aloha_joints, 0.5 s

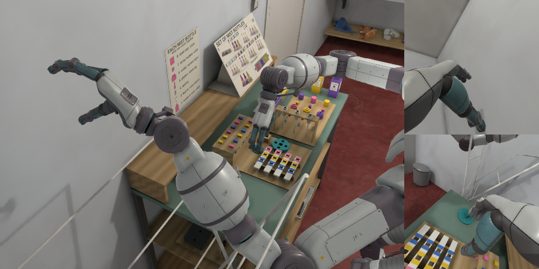R joints 100 34 -71 109 91 -67 -21, 619 71 204, 2 2 -100, -2 100 2, 87, tips 21 5 154, 34 112 155, 9 112 155. L joints 83 56 -10 88 8 -29 33, 865 667 702, 91 37 -18, -20 0 -98, 119, tips 21 14 152, 30 -130 154, 6 -130 154. Torso joints 441. Camera 232 1080 1158, 42 -63 -65, -85 -53 -4
[1.450, 0.977, -0.170, 1.539, 0.134, -0.498, 0.576, 1.00, 0.021, 0.014, 0.152, 0.030, -0.130, 0.154, 0.006, -0.130, 0.154, 1.740, 0.586, -1.240, 1.909, 1.588, -1.170, -0.359, 0.73, 0.021, 0.005, 0.154, 0.034, 0.112, 0.155, 0.009, 0.112, 0.155, 0.441]

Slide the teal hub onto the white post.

[1.453, 0.977, -0.172, 1.539, 0.134, -0.500, 0.575, 1.00, 0.021, 0.013, 0.152, 0.030, -0.130, 0.154, 0.006, -0.130, 0.154, 1.625, 0.744, -1.224, 1.848, 1.816, -1.302, -0.970, 0.78, 0.021, 0.002, 0.154, 0.034, 0.114, 0.155, 0.009, 0.114, 0.155, 0.441]
